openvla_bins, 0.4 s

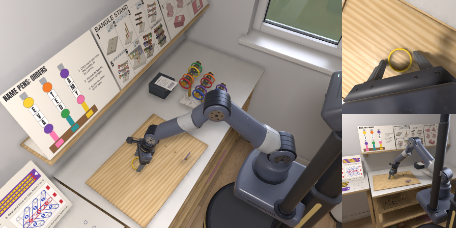R -160 232 1432, -38 64 67, -18 -76 62, 79. Base. Camera 2078, 0 -64 -77

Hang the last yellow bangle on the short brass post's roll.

128 130 131 128 128 128 139 128 128 128
